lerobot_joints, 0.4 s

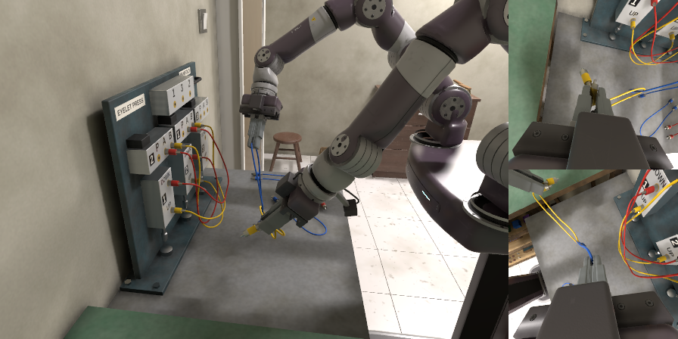R joints -4 42 -8 92 -138 -53 81, 549 -38 283, 11 54 -83, 98 -22 -2, 3. L joints 13 -11 62 96 102 19 -111, 483 213 216, 62 -18 -76, -9 -98 17, 13. Torso joints 684. Base. Camera 430 777 592, 13 -90 -42, -99 -14 0
{"right_j1.pos": -3.7, "right_j2.pos": 41.8, "right_j3.pos": -8.1, "right_j4.pos": 91.5, "right_j5.pos": -138.3, "right_j6.pos": -53.2, "right_j7.pos": 81.3, "right_grip.pos": 3, "left_j1.pos": 13.0, "left_j2.pos": -11.2, "left_j3.pos": 62.4, "left_j4.pos": 96.2, "left_j5.pos": 101.6, "left_j6.pos": 19.1, "left_j7.pos": -110.6, "left_grip.pos": 13, "t1.pos": 684.1, "forward.pos": 0.0, "left.pos": 0.0, "turn_left.pos": 0.0}

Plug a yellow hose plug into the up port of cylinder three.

{"right_j1.pos": -3.7, "right_j2.pos": 41.8, "right_j3.pos": -8.1, "right_j4.pos": 91.6, "right_j5.pos": -138.3, "right_j6.pos": -53.2, "right_j7.pos": 81.3, "right_grip.pos": 0, "left_j1.pos": 13.0, "left_j2.pos": -11.3, "left_j3.pos": 62.4, "left_j4.pos": 96.2, "left_j5.pos": 101.7, "left_j6.pos": 19.0, "left_j7.pos": -110.7, "left_grip.pos": 0, "t1.pos": 684.2, "forward.pos": -0.1, "left.pos": 0.0, "turn_left.pos": 0.0}
